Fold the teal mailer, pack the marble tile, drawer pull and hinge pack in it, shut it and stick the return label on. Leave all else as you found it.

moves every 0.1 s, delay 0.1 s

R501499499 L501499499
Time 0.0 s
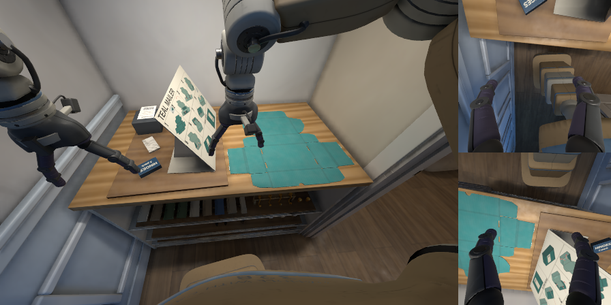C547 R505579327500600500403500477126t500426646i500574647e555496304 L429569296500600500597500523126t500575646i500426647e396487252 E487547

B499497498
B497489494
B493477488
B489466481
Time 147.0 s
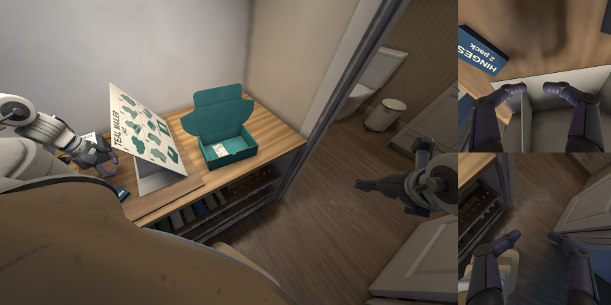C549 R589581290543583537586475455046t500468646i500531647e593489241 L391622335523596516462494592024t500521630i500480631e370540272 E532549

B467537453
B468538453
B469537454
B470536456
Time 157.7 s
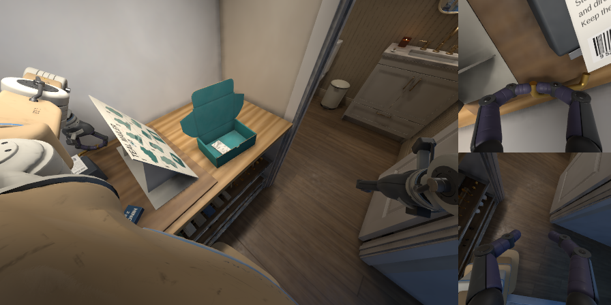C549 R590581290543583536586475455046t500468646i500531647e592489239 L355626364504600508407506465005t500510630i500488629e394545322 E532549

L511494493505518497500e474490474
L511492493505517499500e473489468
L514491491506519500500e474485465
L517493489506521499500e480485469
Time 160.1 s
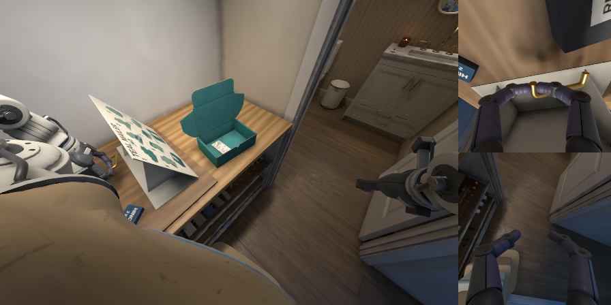C549 R590581290543583537586475455046t500468646i500531647e592489239 L390620332522596515445500584005t500510630i500488629e371522274 E532549

B524481526
B532474535
B540469543
B544466548
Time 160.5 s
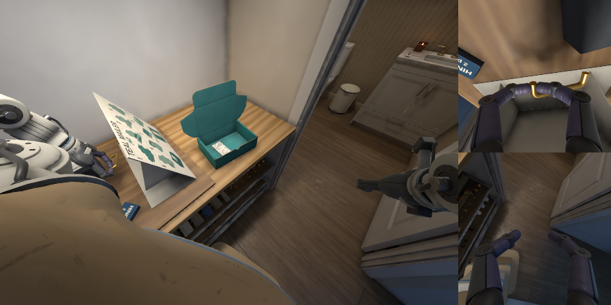C549 R591581290543582537586475455046t500468646i500531647e594489240 L391620332522596515445499584005t500510630i500488629e372522275 E532549

B548463552
B550462554
B550463553
B546465550
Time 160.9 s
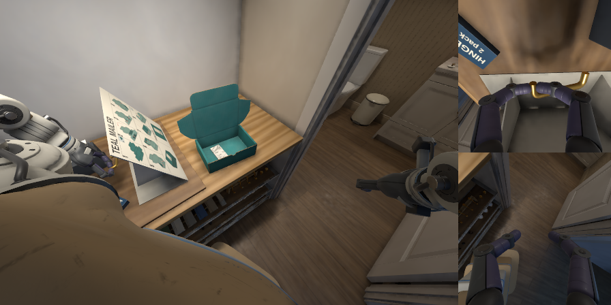C549 R590581290543583536586475455046t500468646i500531647e592489240 L390620332522596515445500584005t500510630i500488629e371522275 E532549

B539469542
B534473536
B526480528
B516488517
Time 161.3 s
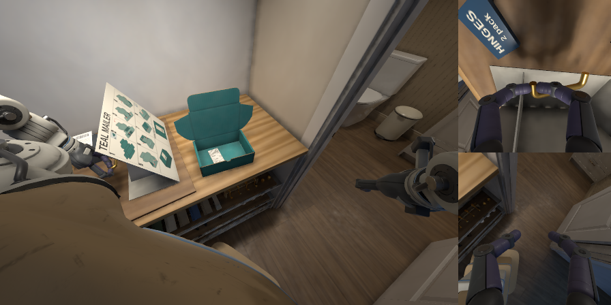C549 R589581290543583536586475455046t500468646i500531647e591489239 L389620332522596515445500584005t500510630i500488629e370522274 E532549

Lt500486488i500516492 B507495508
B503497507
B505495515
B509491527
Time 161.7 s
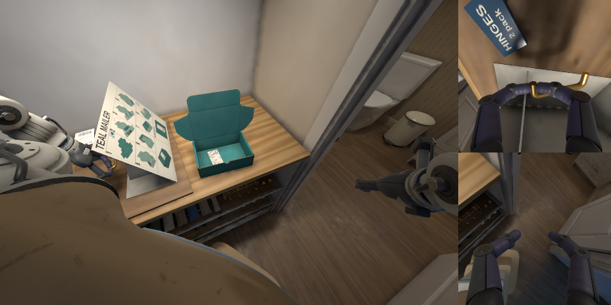C549 R589581290543583537586475455046t500468646i500531647e591489239 L389620331522596515445500584005t500510630i500488629e370522274 E532549

B514488537
B518485547
B521482557
B525479565
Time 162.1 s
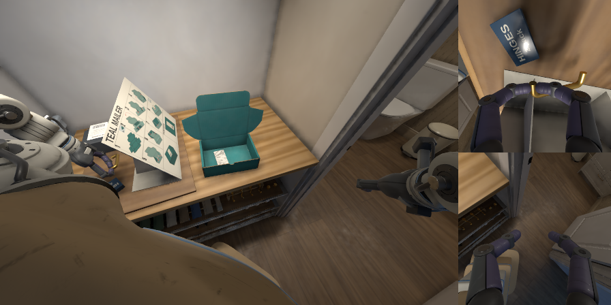C549 R590581290543583537586475455046t500468646i500531647e592489240 L390620332522596515445499584005t500509629i500488629e371522275 E532549

B528477572
B529476575
B530475579
B531475580
